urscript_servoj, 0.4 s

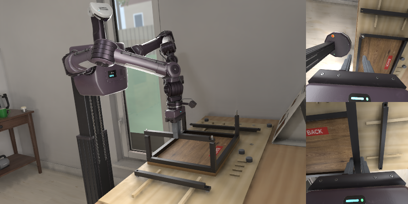R joints 101 22 -119 80 -67 14 -32, 550 -132 176, 0 0 -100, -1 -100 0, 20. L joints 126 58 -124 130 -76 13 69, 371 229 270, 0 -1 -100, 100 0 0, 34. Torso joints 858. Base. Camera 1042 -1107 564, -51 83 -21, 86 51 -9
servoj([1.7556, 0.3888, -2.0711, 1.3946, -1.1706, 0.2412, -0.5510]) # right
rq_move(209) # right
servoj([2.2049, 1.0089, -2.1558, 2.2776, -1.3305, 0.2239, 1.2018]) # left
rq_move(177) # left
set_torso([0.858])
set_base([0.000, 0.000, 0.0000])

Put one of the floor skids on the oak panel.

servoj([1.7448, 0.3880, -2.0733, 1.3891, -1.1629, 0.2354, -0.5522]) # right
rq_move(255) # right
servoj([2.2053, 1.0097, -2.1558, 2.2789, -1.3307, 0.2236, 1.2022]) # left
set_base([0.000, 0.000, 0.0004])
